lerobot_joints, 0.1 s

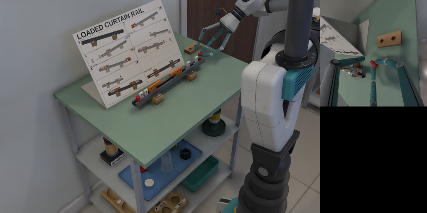R joints 111 94 -124 98 -47 50 -71, 520 -378 38, 38 60 -71, -47 -54 -70, 30, tips 0 -38 200, 12 6 200, -12 6 200. Torso joints 255. Camera -194 716 864, 50 -56 -66, -77 -64 -4
{"j1.pos": 110.8, "j2.pos": 94.1, "j3.pos": -123.7, "j4.pos": 97.9, "j5.pos": -47.1, "j6.pos": 49.9, "j7.pos": -71.4, "grip.pos": 17, "thumb_x.pos": 0.0, "thumb_y.pos": -37.6, "thumb_z.pos": 199.5, "index_x.pos": 12.1, "index_y.pos": 5.6, "index_z.pos": 199.9, "middle_x.pos": -12.3, "middle_y.pos": 6.2, "middle_z.pos": 200.0, "t1.pos": 255.2}

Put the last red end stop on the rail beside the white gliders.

{"j1.pos": 110.8, "j2.pos": 93.3, "j3.pos": -119.2, "j4.pos": 97.7, "j5.pos": -49.0, "j6.pos": 56.0, "j7.pos": -44.5, "grip.pos": 9, "thumb_x.pos": 0.0, "thumb_y.pos": -37.8, "thumb_z.pos": 199.6, "index_x.pos": 4.2, "index_y.pos": 4.9, "index_z.pos": 197.7, "middle_x.pos": -3.1, "middle_y.pos": 5.1, "middle_z.pos": 197.6, "t1.pos": 255.2}
